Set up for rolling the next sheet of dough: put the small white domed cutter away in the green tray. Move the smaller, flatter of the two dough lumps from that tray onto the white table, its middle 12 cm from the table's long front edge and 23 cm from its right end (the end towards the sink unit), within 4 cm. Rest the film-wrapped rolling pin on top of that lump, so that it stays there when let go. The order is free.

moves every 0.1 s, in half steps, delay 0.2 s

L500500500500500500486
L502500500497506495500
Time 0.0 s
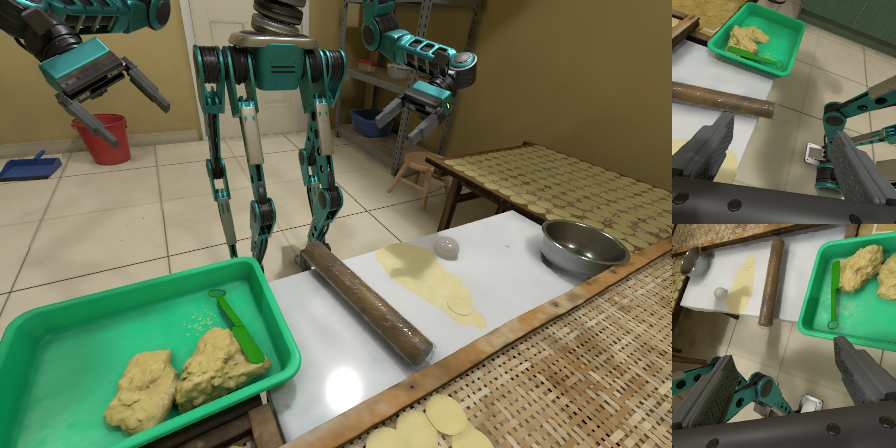C533 R422541383571568484446538425094e394498464 L535549422429555456442491581094e533504505

L506502499491512486500
L511502498482522476500
L515504497476532469500
L519506496467544459500
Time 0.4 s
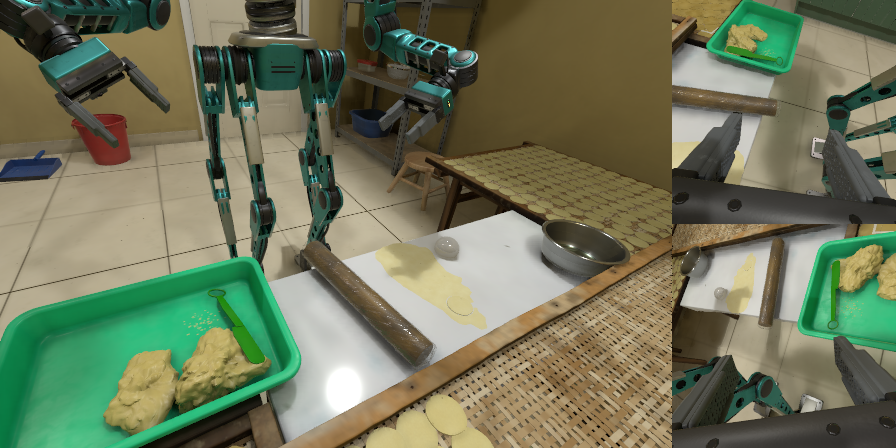C533 R422541383571568484446538425094e394498464 L536549422430558458448499585080e534504505

L523506496461554449500
L525506497458564445500
L527506495458570443500
L530506494458574443500
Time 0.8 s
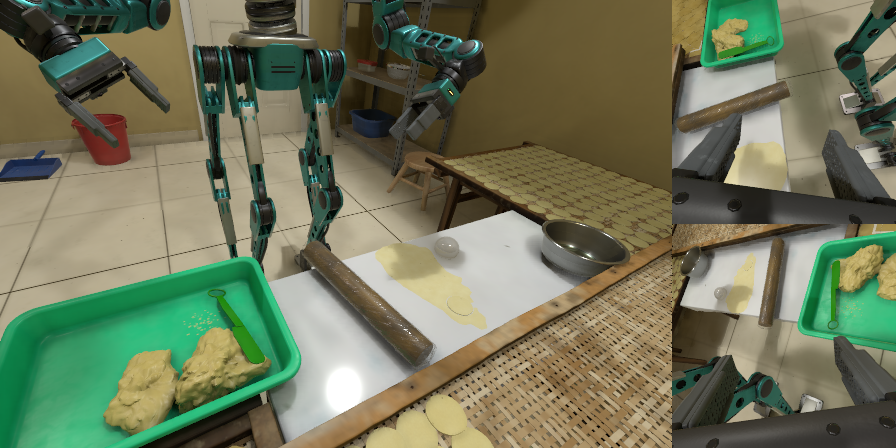C533 R422541383571568484446538425094e394498464 L541550421438570465487535593080e540502505

L530506494460578445500
L532506494464582446500
L532504492466584446500
L530504494467584449500
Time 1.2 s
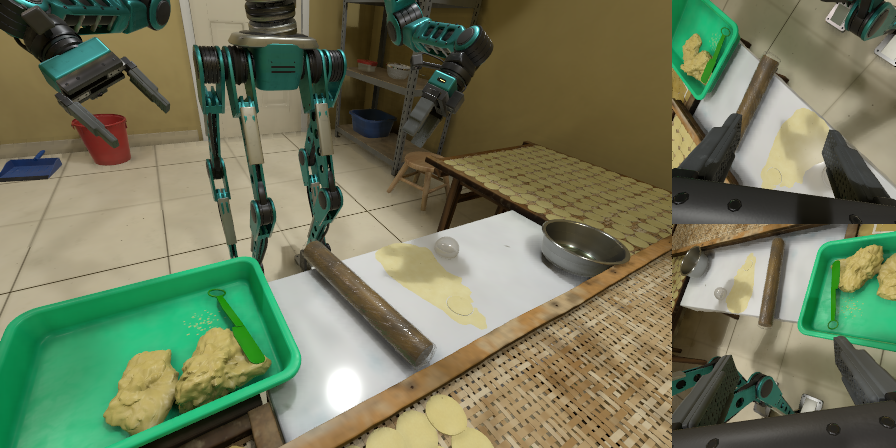C533 R422541383571568484446538425094e394498464 L547551420454584472555552566080e549499505

L530504494471586449500
L530504492475586450500
L530504492479586451500
L530502492483588452500
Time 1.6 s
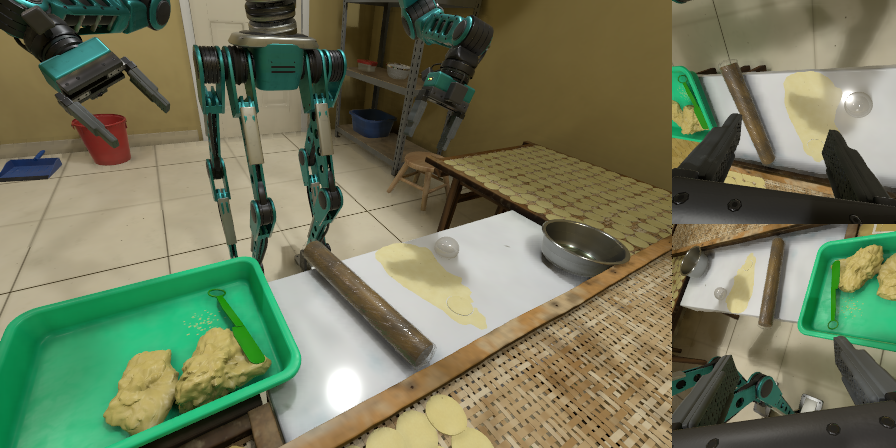C533 R422541383571568484446538425094e394498464 L554552418473593476596529504080e559494504

L530502492487588453500
L528502491489586455500
L528500491492584456500
L528500493496582456500
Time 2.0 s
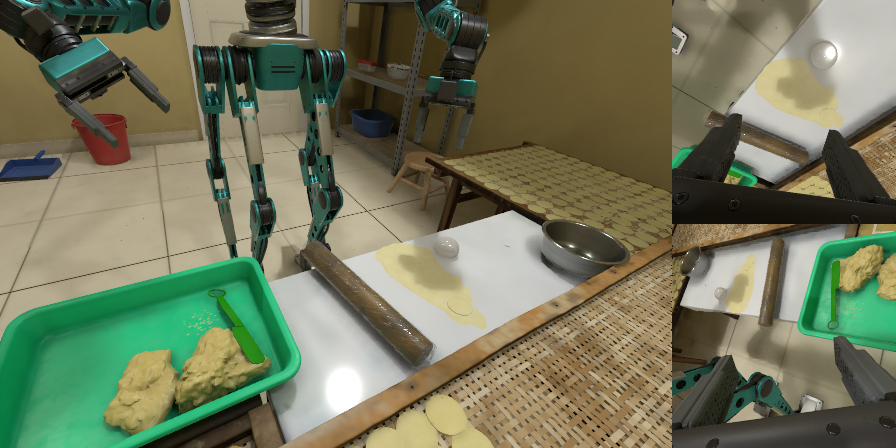C533 R422541383571568484446538425094e394498464 L560553416492597476580492441080e567488502

L526502493498580459500
L524502493500576461500
L524500493502572462500
L522498492505568462500
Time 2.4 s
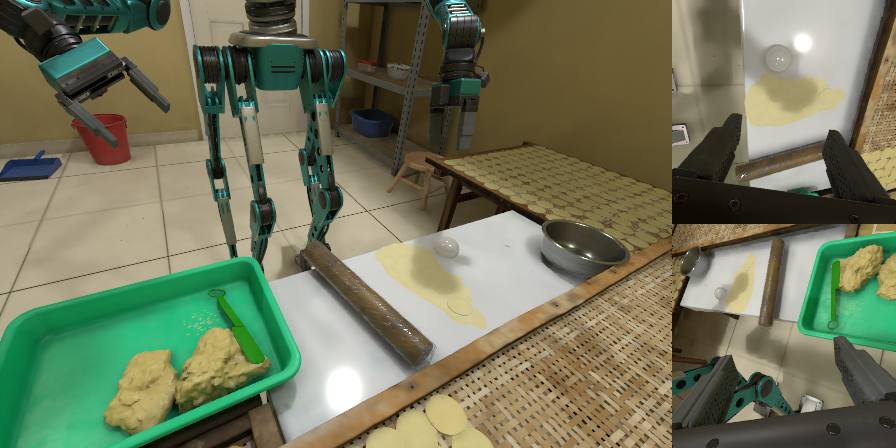C533 R422541383571568484446538425094e394498464 L566554414508596473524472407080e573483500

L520500492507564465500
L518500493506560469500
L517500495506556471500
L515500495507550473500
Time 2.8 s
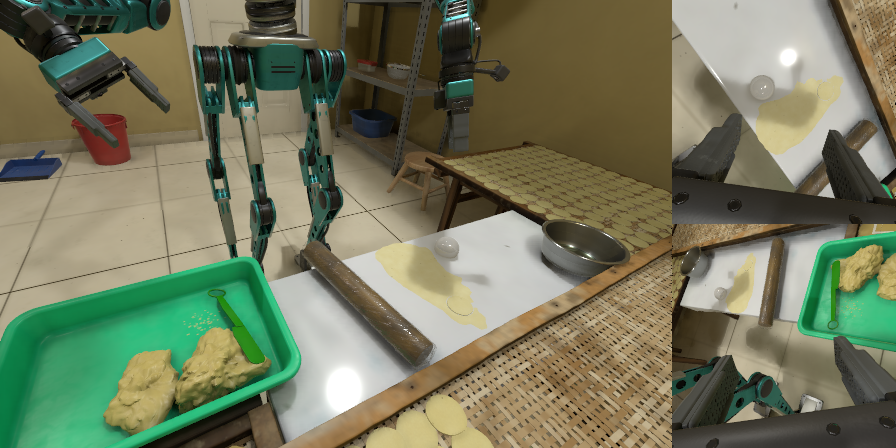C533 R422541383571568484446538425094e394498464 L571554413519593470468477408080e576480498

L513500494509544475500
L511500494506536479500
L509500498505528483500
L508500500504522489500
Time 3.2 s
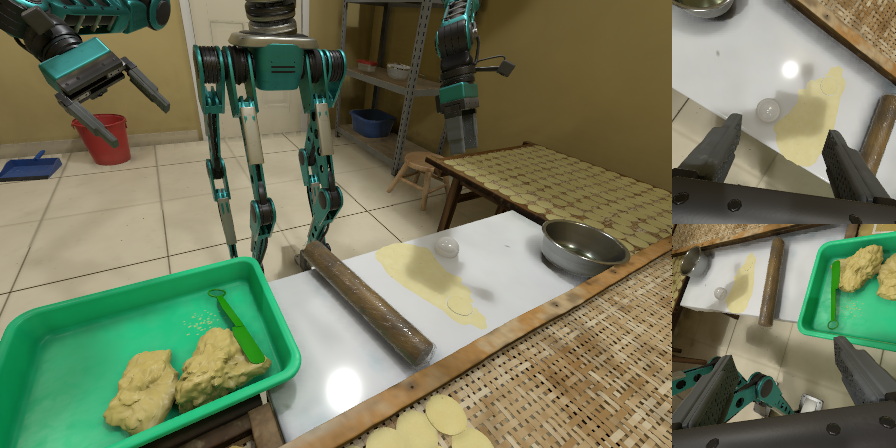C533 R422541383571568484446538425094e394498464 L574553412526591466434492426080e579477496

L506500499504516493500
L502500498501508494500
hold
hold
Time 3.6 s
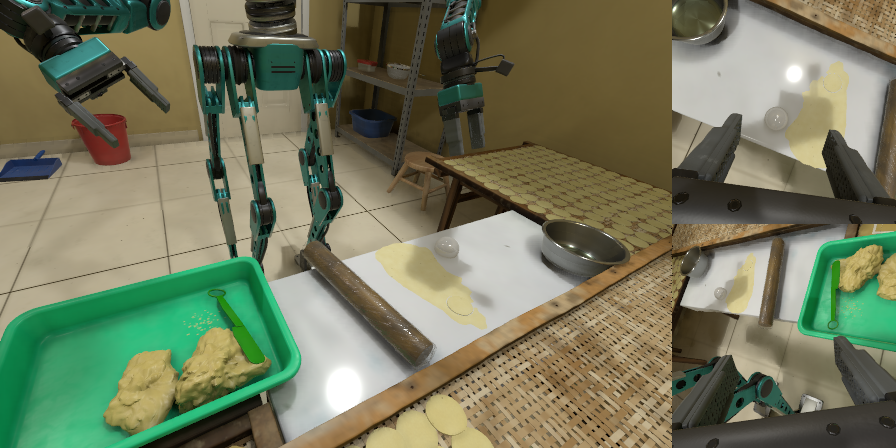C533 R422541383571568484446538425094e394498464 L576554411528589465423500437080e580475495

L500500500
hold
R500504500 L500504500e497508504
R500512500e500512500 L500512500e497516504
R500524500e500524500 L500524500e500526502
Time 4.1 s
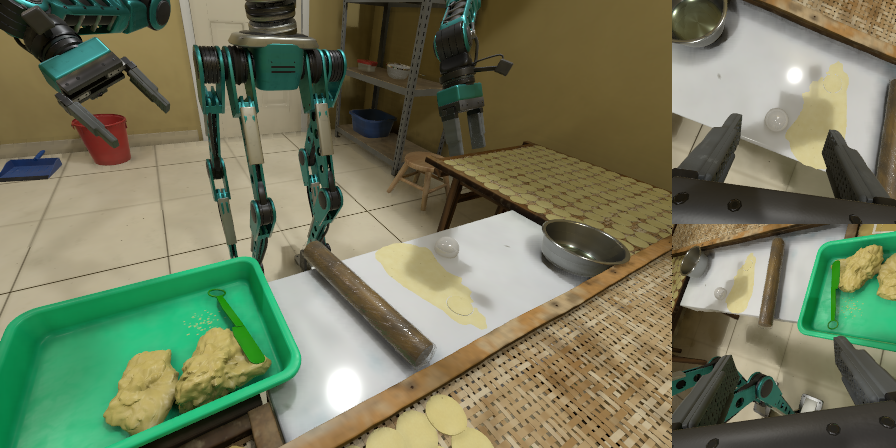C533 R422541383571568484446538425094e394498464 L576554411529589465423500437080e580475495

R500536500e500536500 L500536500e500536500
R500544500e500542500 L500546500e500542500
R500552500e502544498 L500552500e496546497
R500548500e502542498 L500548500e498544500
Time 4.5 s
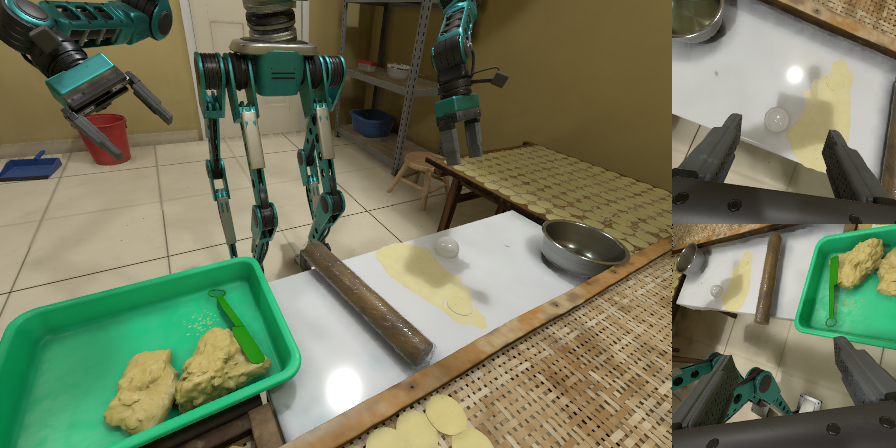C533 R422548383571568484446538425094e394503464 L576560411529589465423500437080e579481496

R500542500e500540500 L500542500e500542500
R500540500e500540500 L500540500e500540500
R500540500e500540500 L500540500e500540500
R500540500e500540500 L500540500e500540500
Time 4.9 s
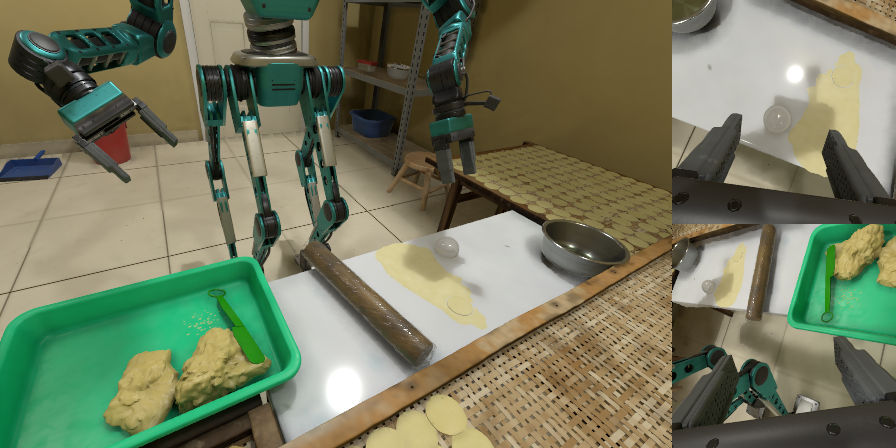C533 R422558383571568484446538425094e394513464 L576570411529589465423500437080e579491495

R500540500e500540500 L500540500e500540500
R500540500e500540500 L500540500e500540500
R500540500e500540500 L500540500e500540500
R500538500e500540500 L500538500e502540500
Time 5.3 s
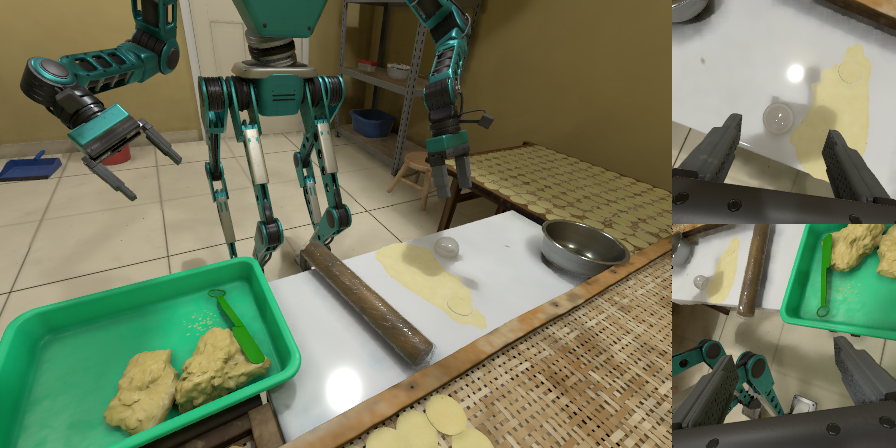C533 R422566383571568484446538425094e394521464 L576578411529589465423500437080e579500495

R500538500e500540500 L500538500e502540502
R500540500e500540500 L500540500e500540502
R500540500e500540500 L500540500e500540500
R500536500e498540500 L500536500e502538500
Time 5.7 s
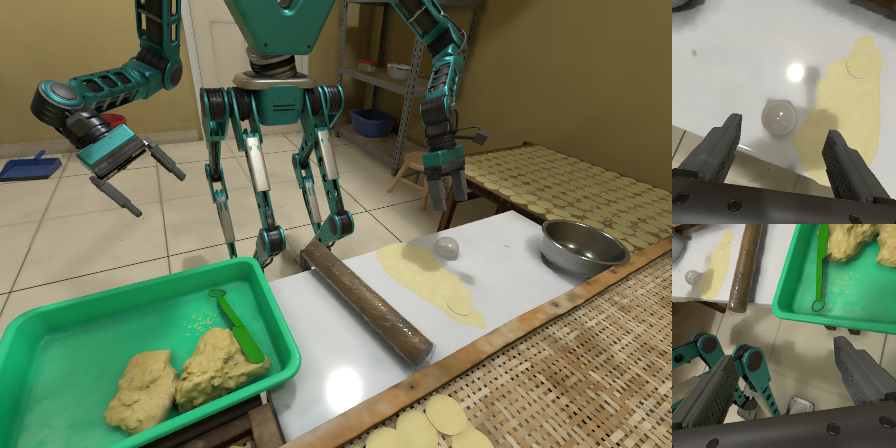C533 R422576383571568484446538425094e394530464 L576588411529589465423500437080e579509495

R500528500e498540502 L500528500e505534503
R500516500e498526502 L500516500e504522503
R500506500 L500506500
hold
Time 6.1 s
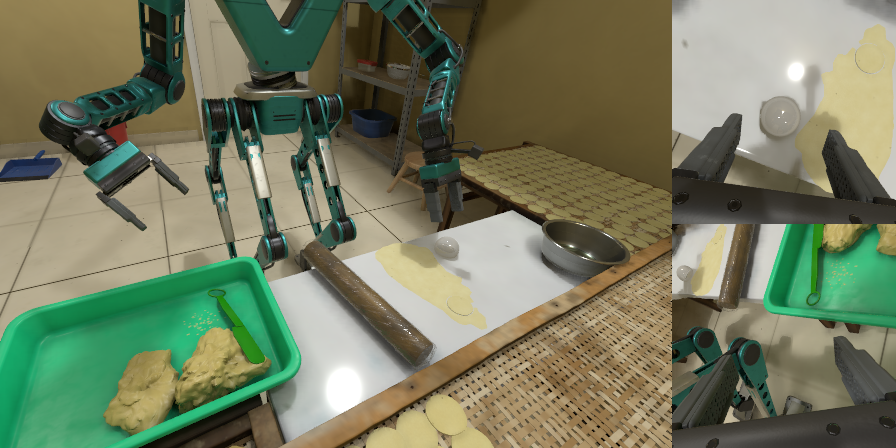C533 R422583383571568483446538425094e394539464 L576595411529589465423500437080e579517496

hold
hold
hold
E579500
hold
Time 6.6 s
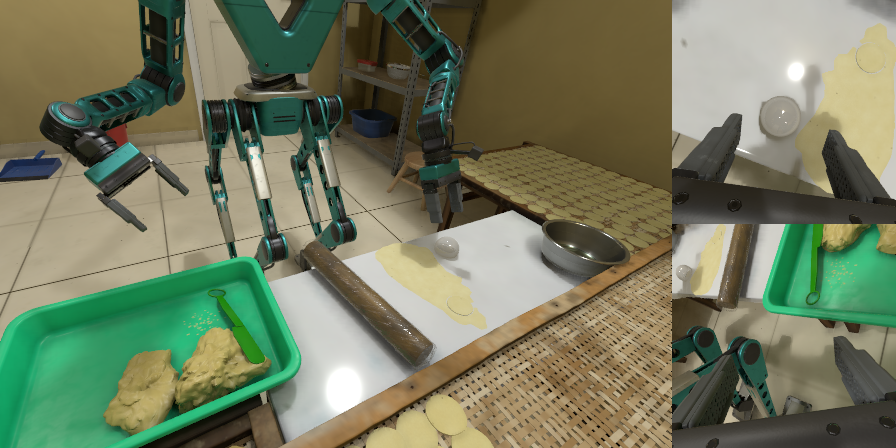C533 R422583383571568484446538425094e394540464 L576596411529589465423500437080e579518496

hold
hold
hold
hold
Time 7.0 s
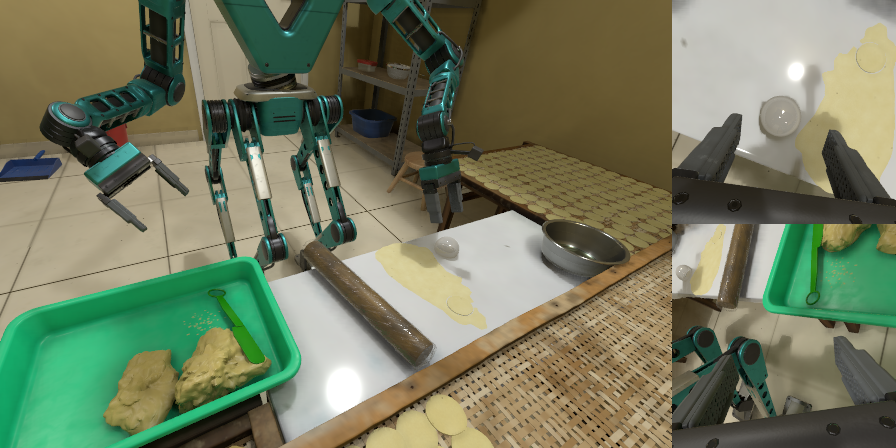C533 R422583383571568484446538425094e394540464 L576596411529589465423500437080e579518496

L505520496
L510544489498496499500
L512562486
L512568486498498499500
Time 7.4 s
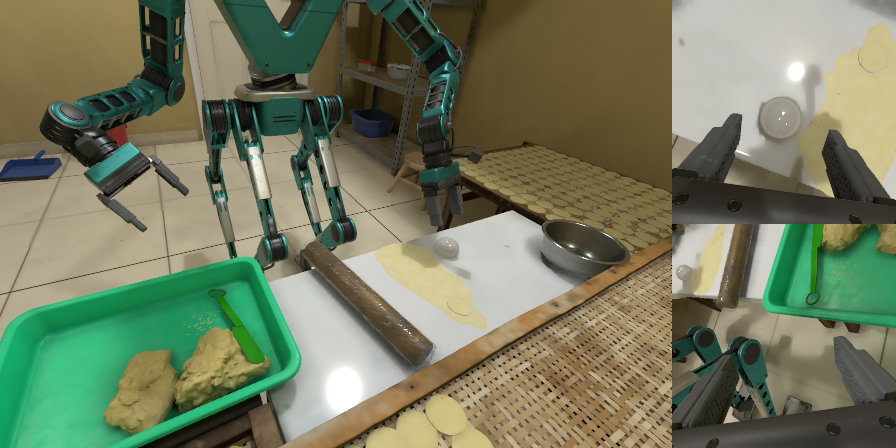C533 R422583383571568483446538425094e394540464 L576597411529589465423500437080e579519495

L510562489
L508548493
L505534494
L505524496
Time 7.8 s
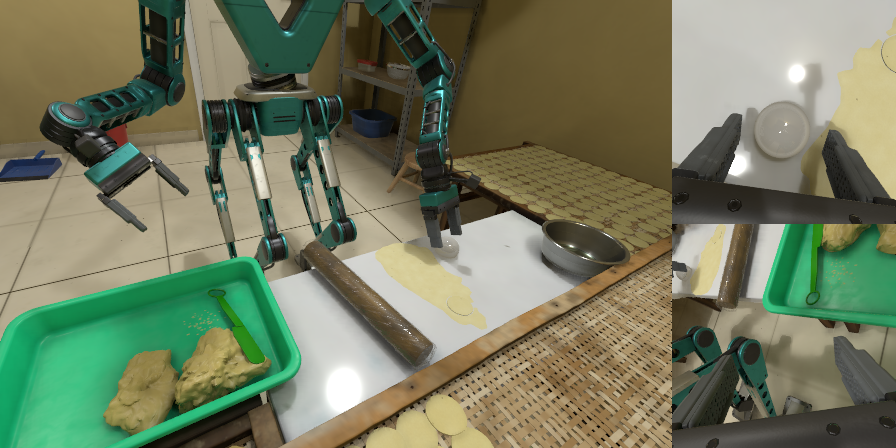C533 R422583383571568484446538425094e394540464 L579612408530588464424500435080e573525490

L504514497
hold
hold
hold
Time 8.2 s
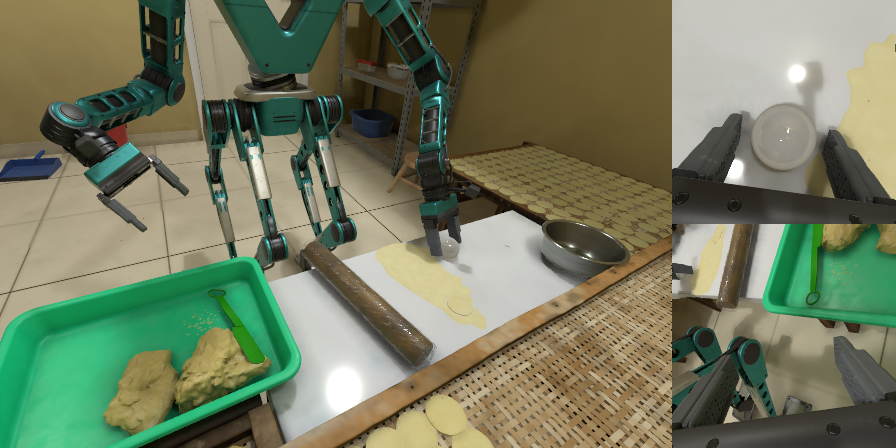C533 R422583383571568484446538425094e394540464 L580617407530588464424500435080e571527487

L500500500500498500470
hold
hold
hold
hold
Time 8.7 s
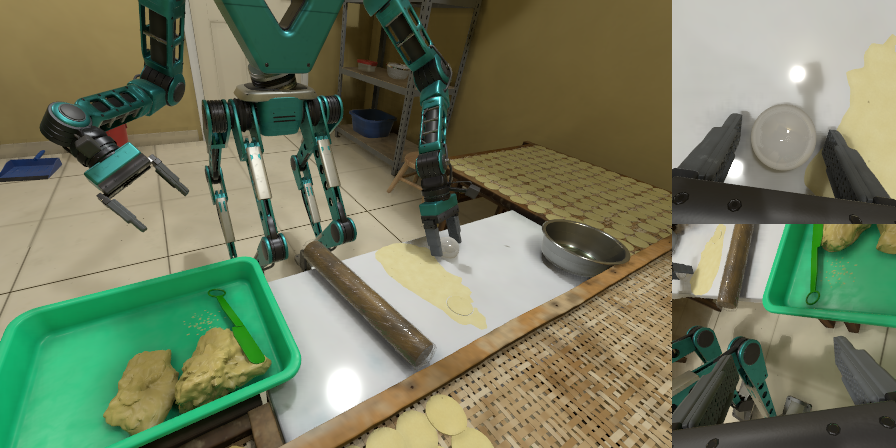C533 R422583383571568484446538425094e394540464 L580617407531588464425500434076e571527487

hold
hold
hold
L498488499
L495466497
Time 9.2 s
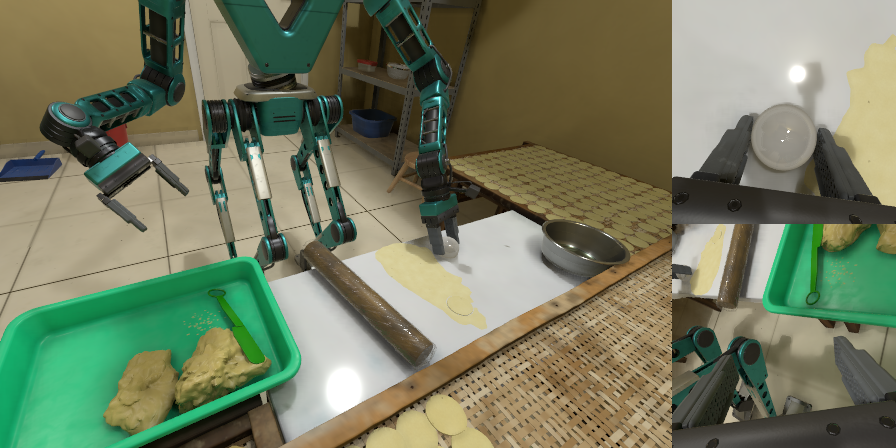C533 R422583383571568484446538425094e394540464 L580617407530588464425500434060e571527487

L491440495
L483418489500502500500
L465414480500508500500
L441426466500516500500
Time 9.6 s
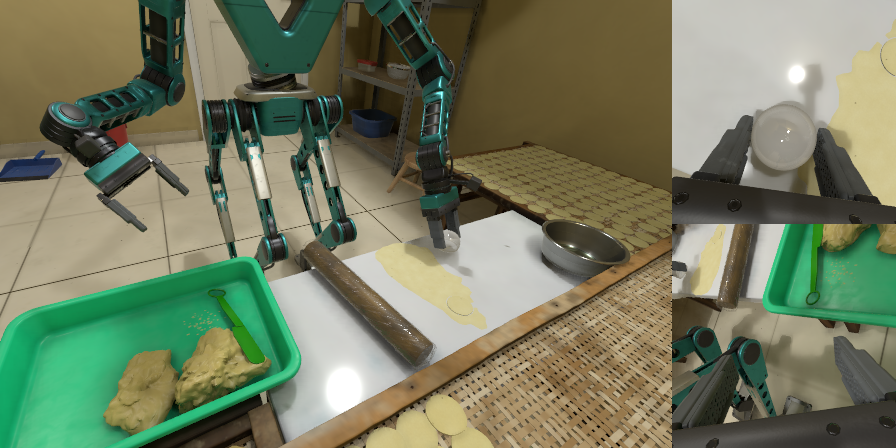C533 R422583383571568484446538425094e394540464 L578610406530588464424500435060e573525489

L421450457502522501500
L407472448500526500500
L402490446500528500500
L400496445500530500500
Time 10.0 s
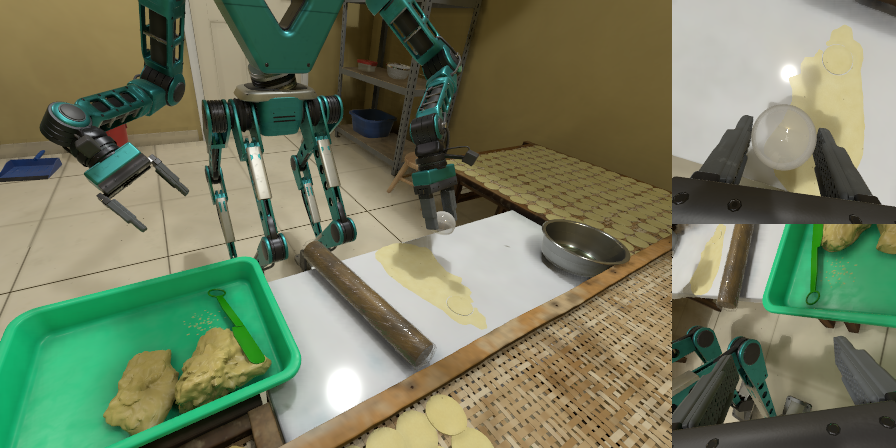C533 R422583383571568484446538425094e394540464 L567594400526588461418500443060e576522486

L400496445500530500500
L400498445500530500500
L400496445500530500500
L399496446500530500500e451514441
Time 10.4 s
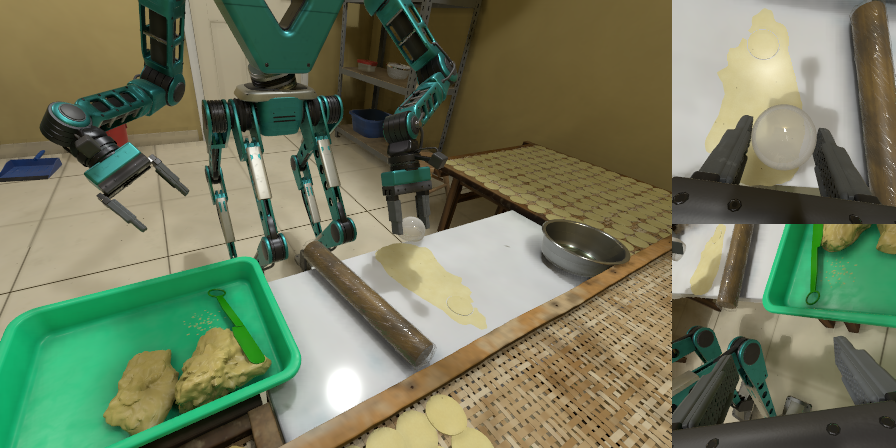C533 R422583383571568484446538425094e394540464 L545592387517588457407500463060e569526474

L399496446500530500500
L401496447499530502500
L401498447499528502500
L401500447500528500500
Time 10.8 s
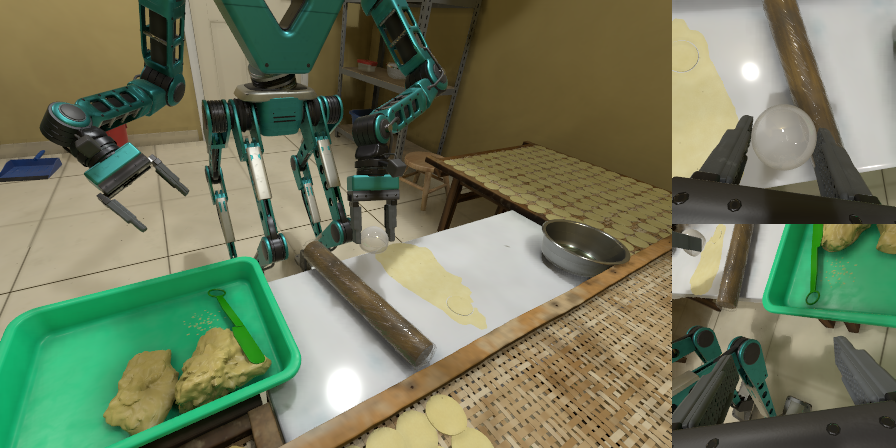C533 R422583383571568483446538425094e394540464 L523592375507589454401500485060e559529461

L405514449500528500500
L415540455500526500500
L438564468499520502500
L468580484499510502500
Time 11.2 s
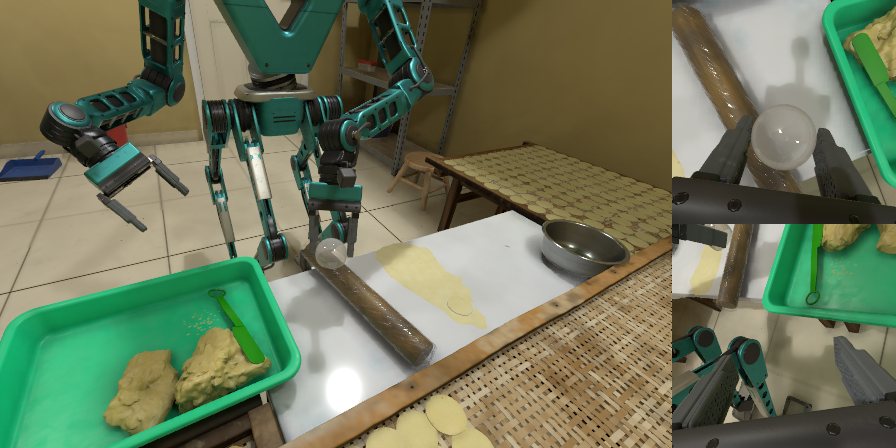C533 R422583383571568483446538425094e394540464 L501593364497589454400500507060e545527447

L488582496
L498566499
L501550503
L504536502
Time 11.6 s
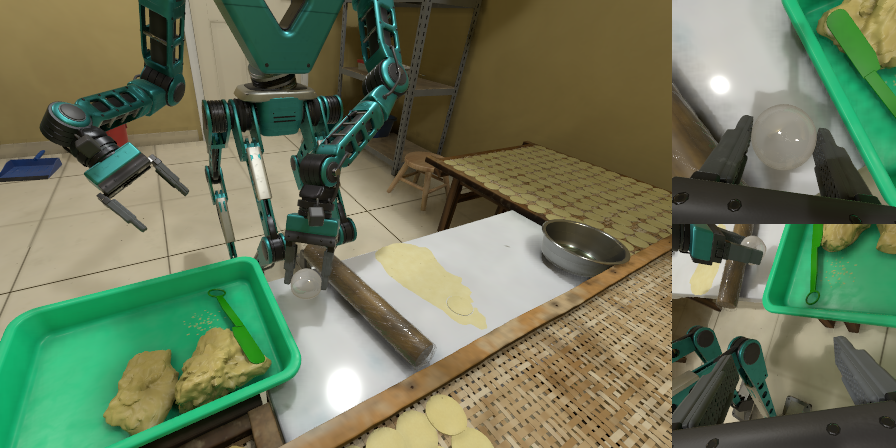C533 R422583383571568483446538425094e394540464 L492608359492589454401500516060e529528442

L502524501
hold
L499502502
hold
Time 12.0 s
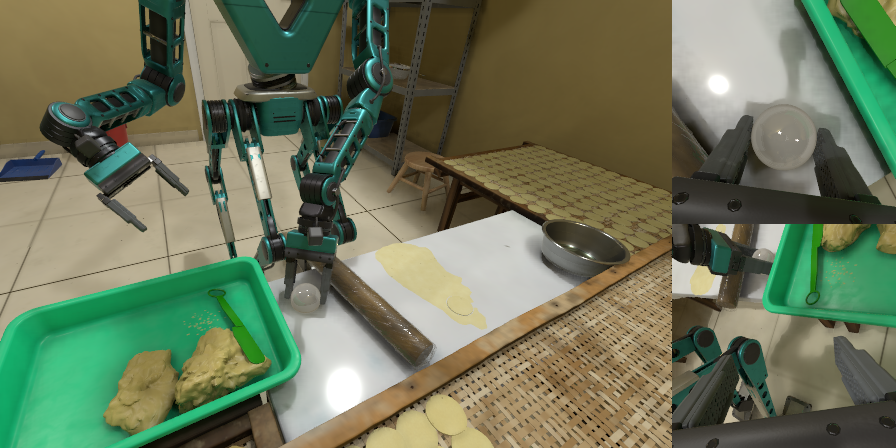C533 R422583383571568484446538425094e394540464 L492616359492588454401499516060e521528441

hold
L502500501500500500514
hold
L500500500
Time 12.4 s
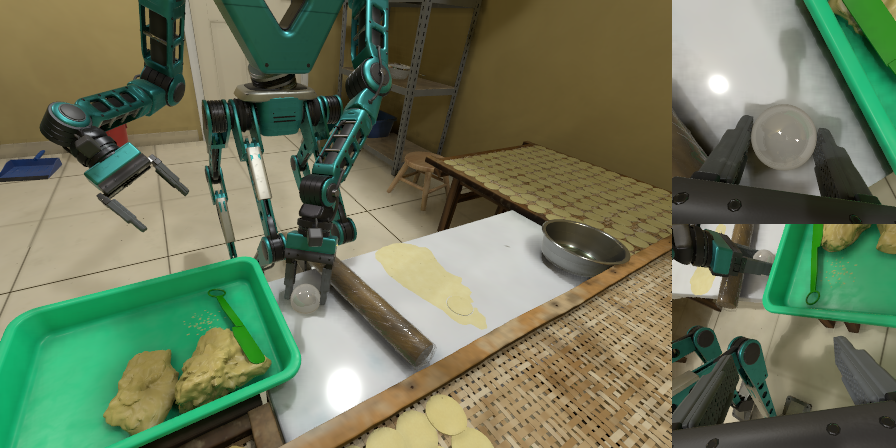C533 R422583383571568484446538425094e394540464 L492617359492588454401499516060e521528441

hold
L500488500
L500468500
L504444502
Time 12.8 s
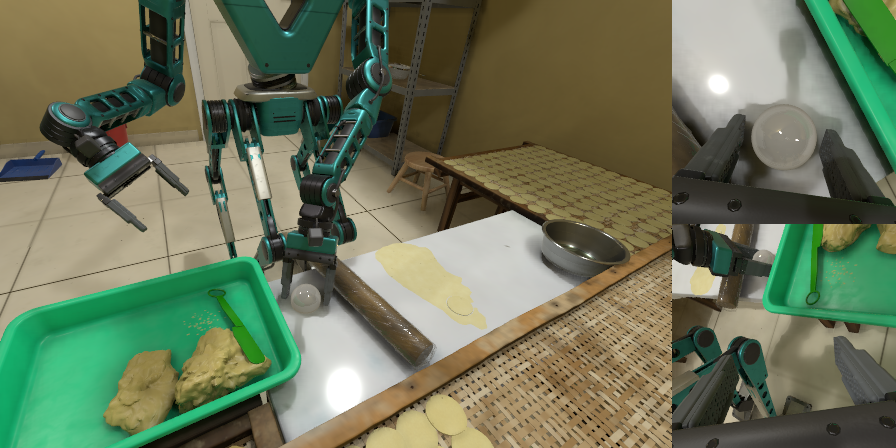C533 R422583383571568484446538425094e394540464 L492617359492588454401499516074e521528441

L505422503500496500500
L516424504500486500500
L529446504500472500500
L538472504500466500500
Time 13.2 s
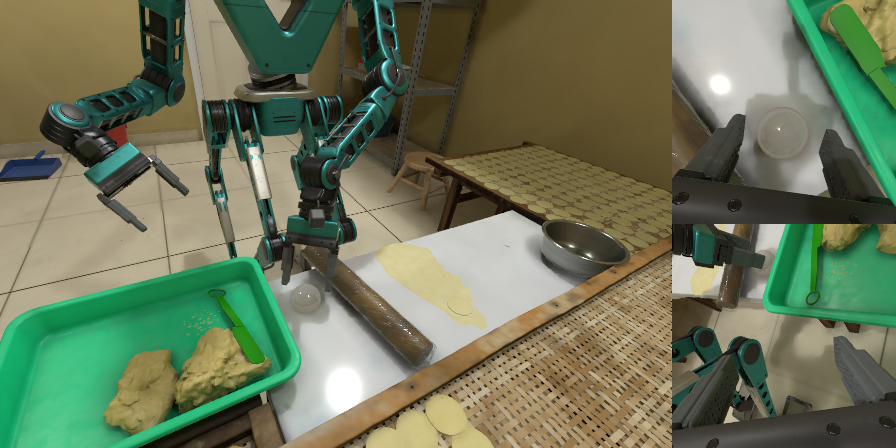C533 R422583383571568484446538425094e394540464 L493608359492588454401500515074e532528443

L538486504502464501500
L540494505503464499500
L540498505501464498500
L539500507500464500500
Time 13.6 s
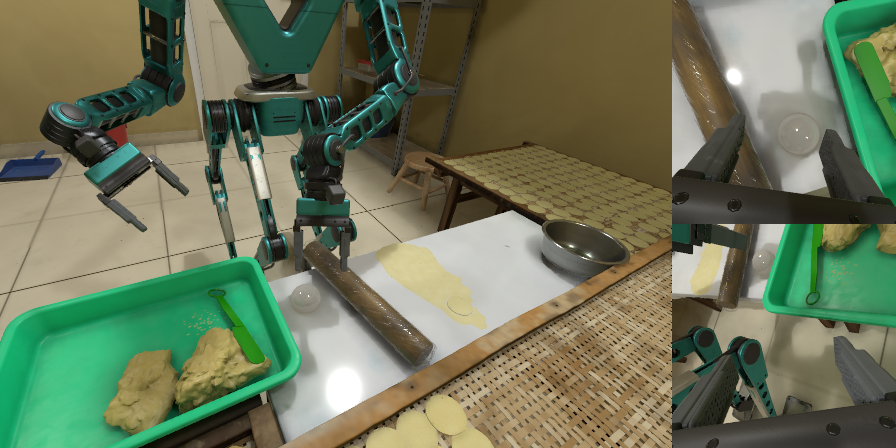C533 R422583383571568484446538425094e394540464 L500597360503589454400499491074e538528445

L538500506500464500500
L538500506502464501500
L537500507502464501500
L533500506500468500500
